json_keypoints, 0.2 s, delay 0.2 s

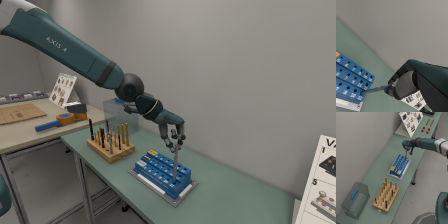R 436 -444 184, -8 -26 -96, 84 -53 7, 0, tips 15 36 124, 16 58 125, 6 45 63. Base. Camera 15 -613 460, 85 40 -33, 44 -90 2
{"arm": {"points": [445.2, -412.9, 299.3, 427.2, -438.5, 183.0, 444.2, -449.2, 184.5], "thumb": [15.1, 36.3, 123.9], "index": [15.8, 58.2, 124.9], "middle": [6.5, 44.7, 62.9]}, "base": [0.0, 0.0, 0.000]}

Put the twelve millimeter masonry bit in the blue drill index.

{"arm": {"points": [445.9, -415.2, 294.1, 427.8, -440.9, 177.9, 444.7, -451.6, 179.3], "thumb": [16.3, 44.0, 122.0], "index": [16.8, 51.0, 122.4], "middle": [6.5, 45.1, 62.4]}, "base": [0.2, 0.0, 0.000]}
